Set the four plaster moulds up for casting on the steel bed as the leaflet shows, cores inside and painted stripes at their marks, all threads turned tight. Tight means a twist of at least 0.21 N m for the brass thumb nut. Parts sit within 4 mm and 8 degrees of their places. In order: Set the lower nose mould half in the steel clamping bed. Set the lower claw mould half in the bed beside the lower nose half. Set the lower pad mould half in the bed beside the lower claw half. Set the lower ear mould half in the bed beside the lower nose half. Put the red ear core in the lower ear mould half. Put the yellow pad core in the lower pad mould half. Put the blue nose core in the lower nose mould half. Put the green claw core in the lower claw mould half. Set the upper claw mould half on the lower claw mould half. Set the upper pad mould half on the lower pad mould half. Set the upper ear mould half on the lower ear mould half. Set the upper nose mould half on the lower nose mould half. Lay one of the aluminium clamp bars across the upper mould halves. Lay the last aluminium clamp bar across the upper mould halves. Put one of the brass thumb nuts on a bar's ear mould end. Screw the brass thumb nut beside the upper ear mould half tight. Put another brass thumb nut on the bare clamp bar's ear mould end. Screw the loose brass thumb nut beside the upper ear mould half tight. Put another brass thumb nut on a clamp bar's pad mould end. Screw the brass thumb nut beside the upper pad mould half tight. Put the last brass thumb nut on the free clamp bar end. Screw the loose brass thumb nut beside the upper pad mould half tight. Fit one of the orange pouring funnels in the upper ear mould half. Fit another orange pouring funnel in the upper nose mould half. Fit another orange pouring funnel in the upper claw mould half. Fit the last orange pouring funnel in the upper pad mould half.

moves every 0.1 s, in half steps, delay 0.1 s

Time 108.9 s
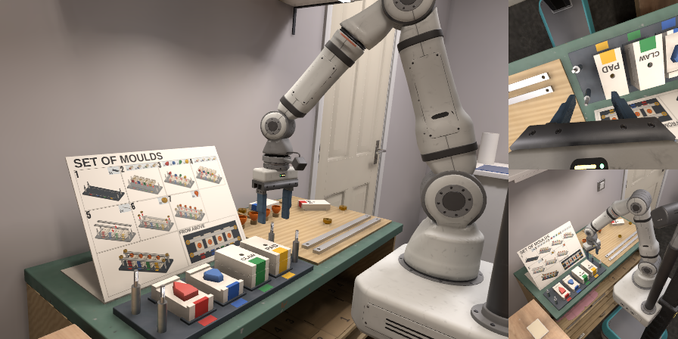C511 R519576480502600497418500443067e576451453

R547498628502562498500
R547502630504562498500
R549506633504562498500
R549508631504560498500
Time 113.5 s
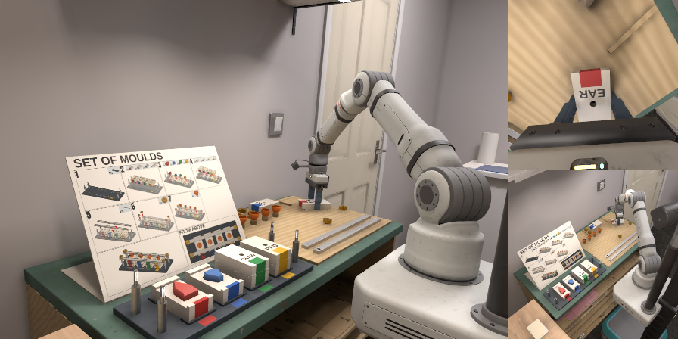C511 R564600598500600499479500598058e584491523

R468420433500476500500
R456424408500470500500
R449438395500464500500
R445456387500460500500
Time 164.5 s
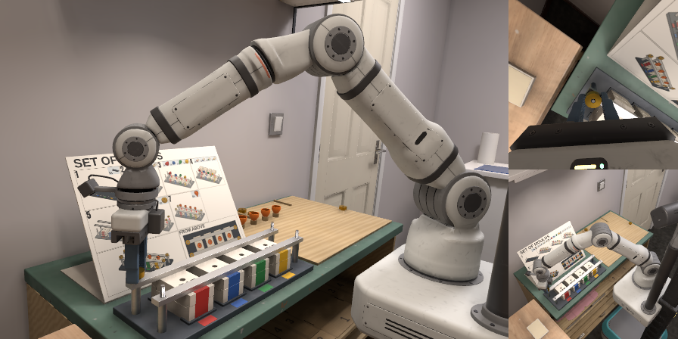C511 R454584407500600500513500599029e533479424

R500500500498622500500
R500500500500622500500
R500500500500622500500
R500500500500622500500
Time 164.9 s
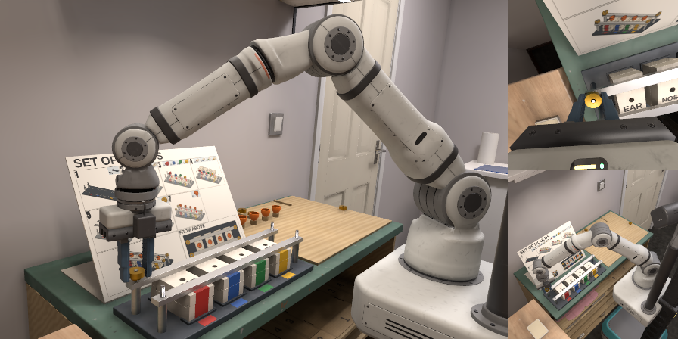C511 R454584407500600500585500553029e533480424

R500500500500622500500
R500500500500622500500
R500500500500622500500
R500500500500620500500
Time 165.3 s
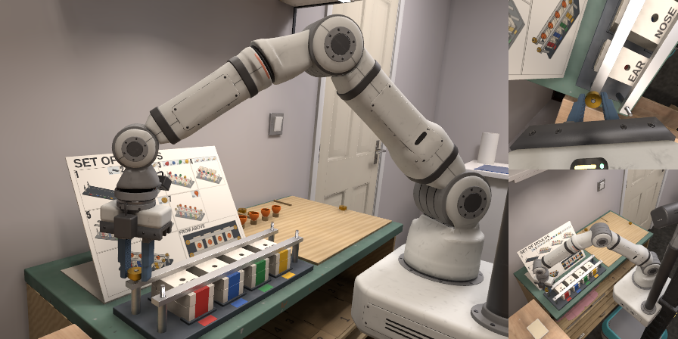C511 R454584407500600500595500469029e533480424

R500500500500612500500
R500500500500574500500
hold
hold
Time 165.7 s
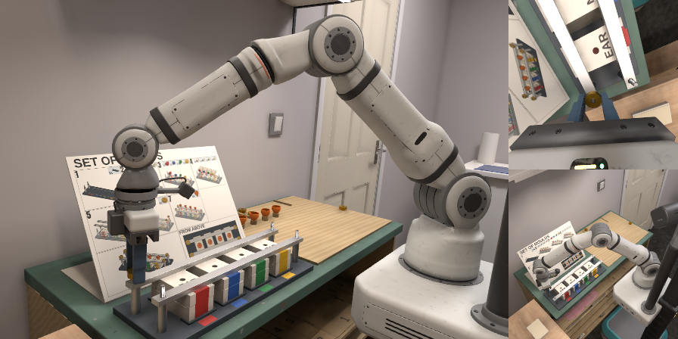C511 R454584407500600500549500413029e533480424

hold
R500500500500500500510
R500500500500500500508
hold
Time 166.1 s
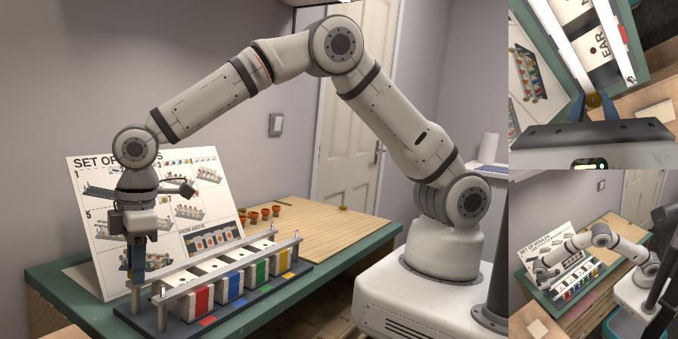C511 R454584407500600500547500412035e533480424

hold
R502500500500474500500
R502500500500430500500
R500500500500396500500
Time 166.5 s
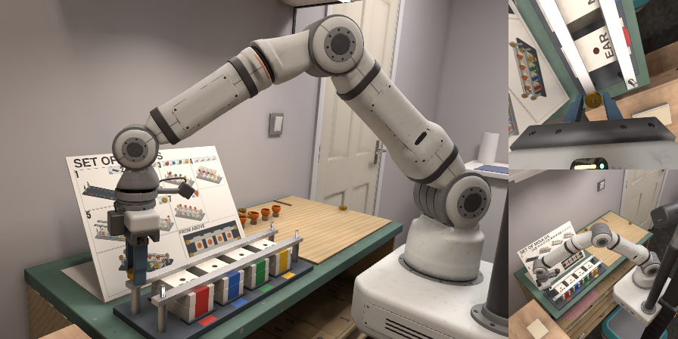C511 R454584407500600500558500419037e533480424

R500498500500384500500
R500500500500382500500
R500500500500382500500
R500500500500382500500
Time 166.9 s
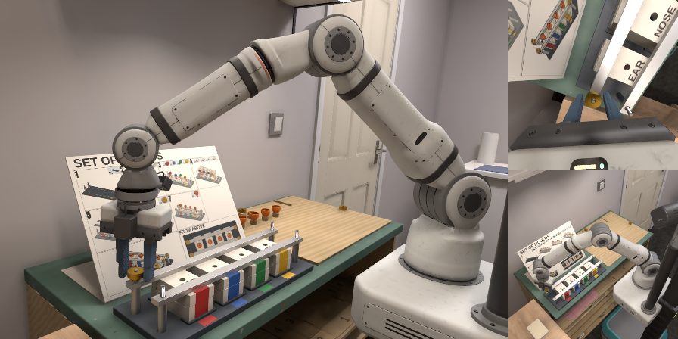C511 R454584407500600500599500488037e533480424

R500498500500382500500
R502498500500382500500
R502500500500384500500
R500500500500384500500
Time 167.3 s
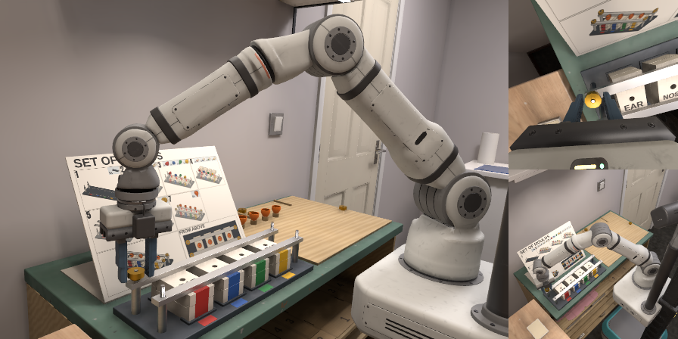C511 R454584407500600500574500567037e533479424

R500500500500382500500
R500500500500382500500
R500500500500382500500
R500500500500382500500
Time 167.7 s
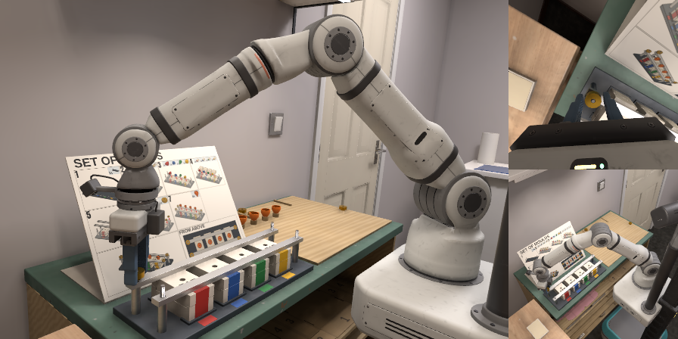C511 R454584407500600500499500600037e533480424

R500500500500382500500
R500498500500382502500
R500498500500382502500
R500500500500382500500
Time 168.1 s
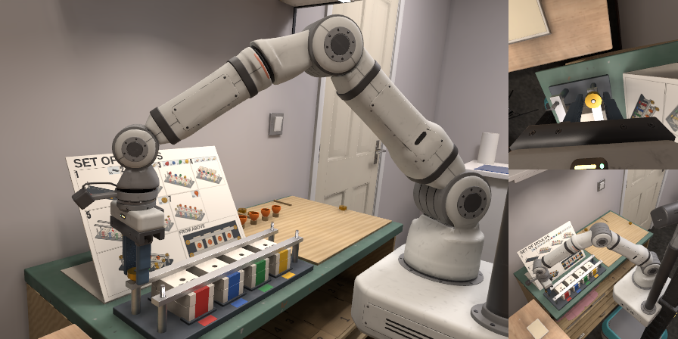C511 R454584407500600500424500565037e533480424

R500500500502382500500
R500500500500382500500
R502498500500382500500
R500500502500384502500
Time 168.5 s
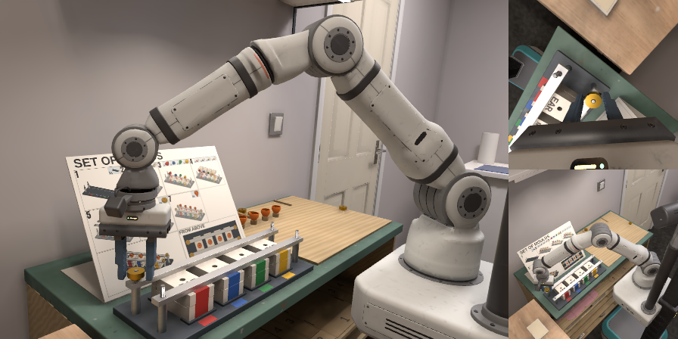C511 R454584407501600500401501485037e532480424

R500500500500384502500
R500500500500408500500
R500500500500452500500
R500500500
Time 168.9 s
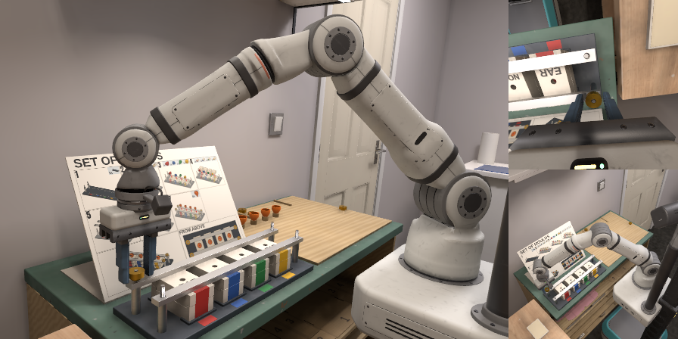C511 R454584407500600500435500424037e533480424

hold
hold
R500500500500500500485
hold
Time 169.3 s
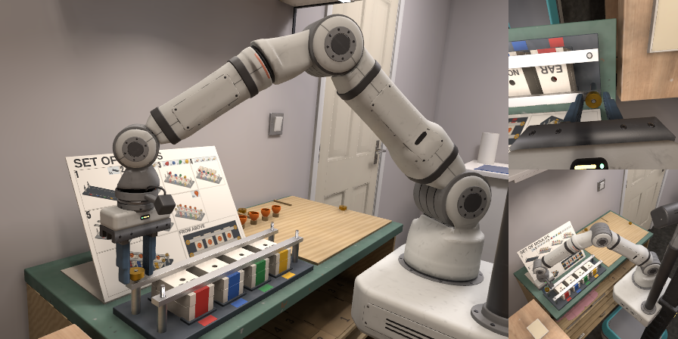C511 R454584407500600500437500423037e533479425

hold
hold
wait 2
R502500500500526500500
R502500500500570500500
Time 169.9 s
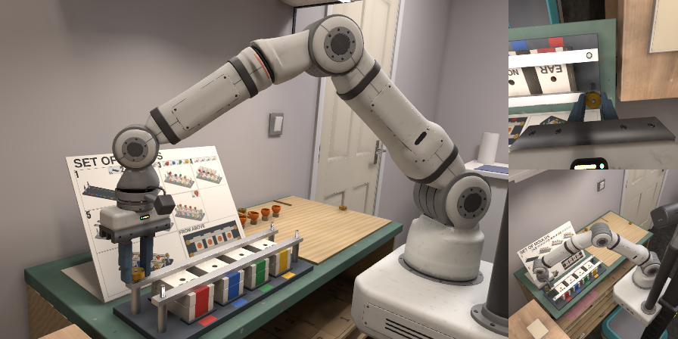C511 R454584407500600500437500423027e533480425

R502500500500604498500
R502500500500616498500
R502500500500618500500
R500500500500618498500
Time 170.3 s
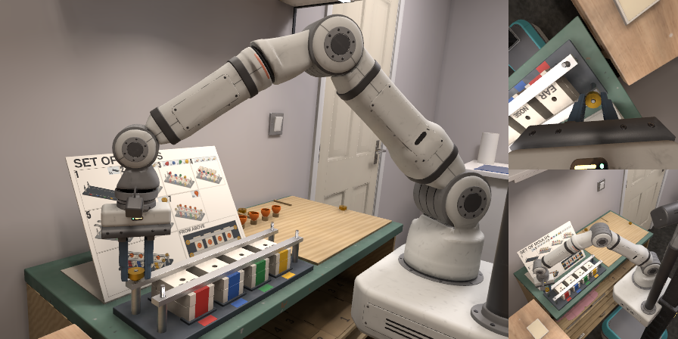C511 R454584407500600500403500476027e533480424

R500500500500618498500
R500500500500618500500
R500500500500618500500
R500500500498618500500
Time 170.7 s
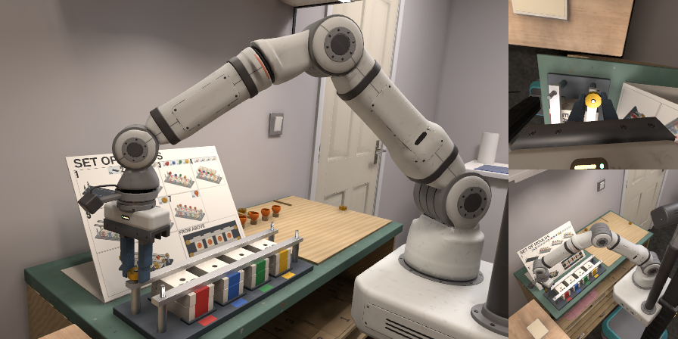C511 R454584407500600500418500557027e533480424

R500500500498618500500
R500500500500618500500
R500500500500618500500
R500500500498618500500
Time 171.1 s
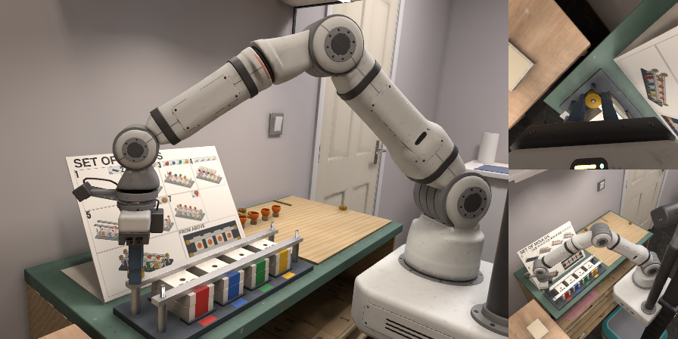C511 R454584407500600500489500599027e533480424

R500500500498618500500
R500500500498618500500
R500500500498618500500
R500500500498618500500
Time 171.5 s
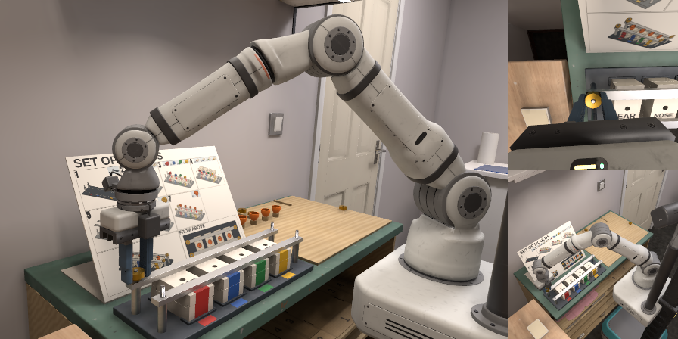C511 R454584407500600500567500574027e533480424

R500500502498618500500
R500500502500618500500
R500500502500618500500
R500500502500618500500
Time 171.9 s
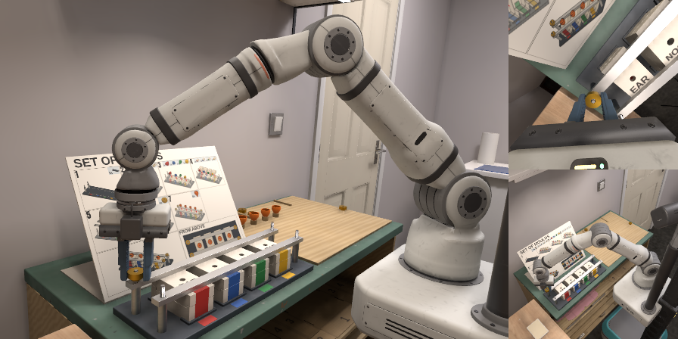C511 R454584407500600500600500498027e532480424

R502500502500618500500
R502500502500618500500
R502500500500592500500
R502500500500546500500
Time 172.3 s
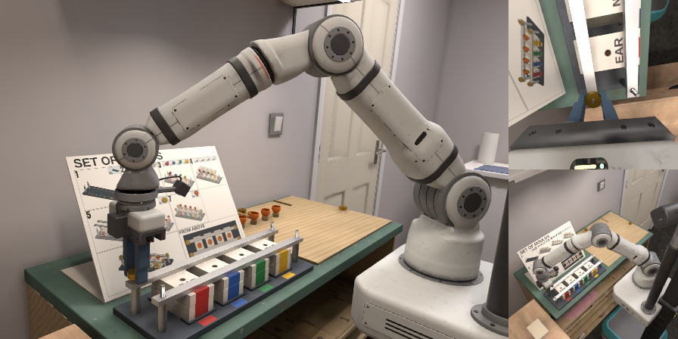C511 R454584407500600500564500423027e533480424

hold
R502498500500502500500
hold
hold
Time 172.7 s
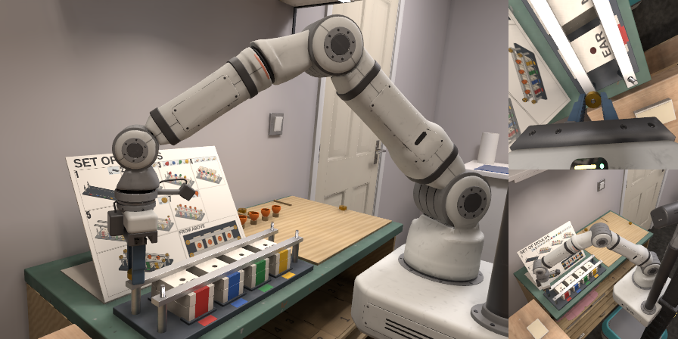C511 R454584407500600500547500412027e533480424

R502498500500500500510
hold
hold
hold
R500500500
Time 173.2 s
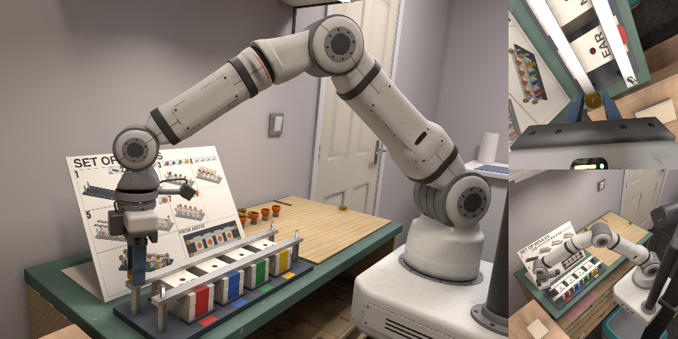C511 R454584407500600500547500411037e533480424

hold
R500500500500474500500
R500500500500428500500
R500500500500396500500
R500500500500384500500
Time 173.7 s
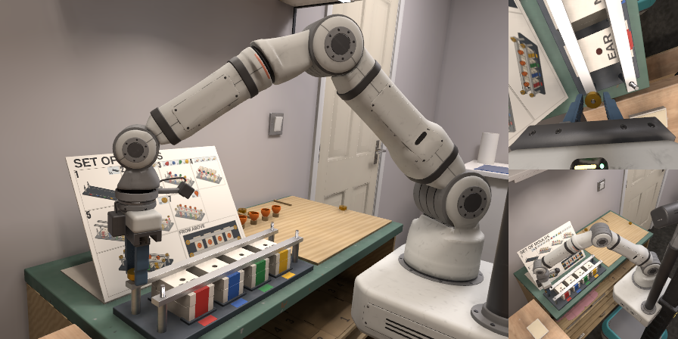C511 R454584407500600500566500424037e533480424

R500500500500384500500
R500500500500384500500
R500498500500382500500
R500498500500382500500
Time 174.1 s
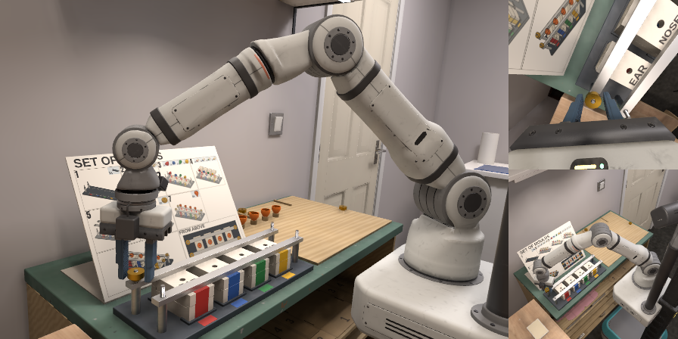C511 R454584407500600500600500498037e532480424

R500500500500384500500
R500500500500384500500
R500500500500382500500
R500498500500382500500
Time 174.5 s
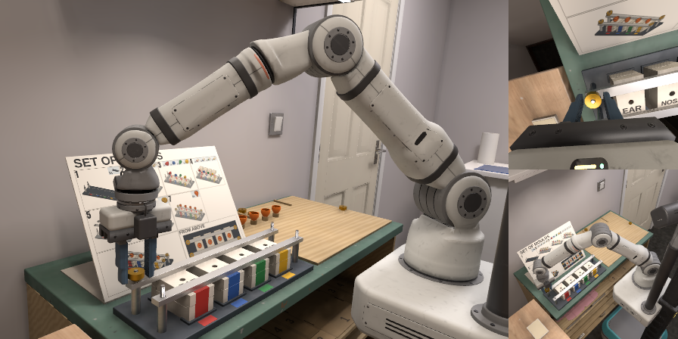C511 R454584407500600500568500573037e532480424

R500500500500384500500
R500500500500384500500
R500500500500382500500
R500498500500382502500
